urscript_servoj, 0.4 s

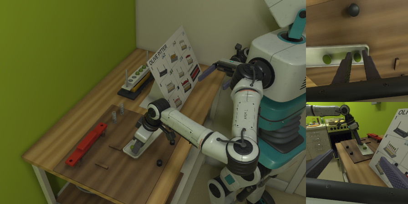R joints 6 1 -29 122 74 -78 143, 275 145 157, -17 97 -16, 97 13 -21, 128. L joints 100 135 -105 125 -107 69 -161, 219 580 41, 30 15 -94, -46 89 0, 29. Torso joints 378. Base. Camera -406 949 885, 63 -44 -64, -56 -83 2
servoj([0.1086, 0.0188, -0.5051, 2.1237, 1.2927, -1.3673, 2.4900]) # right
rq_move(0) # right
servoj([1.7526, 2.3614, -1.8384, 2.1794, -1.8654, 1.2016, -2.8051]) # left
rq_move(198) # left
set_torso([0.378])
set_base([0.000, 0.000, 0.0000])

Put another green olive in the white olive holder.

servoj([0.1073, 0.0197, -0.5051, 2.1227, 1.2935, -1.3666, 2.4878]) # right
servoj([1.7137, 2.3532, -1.8667, 2.1734, -1.8793, 1.1380, -2.7909]) # left
set_base([0.000, 0.000, -0.0002])
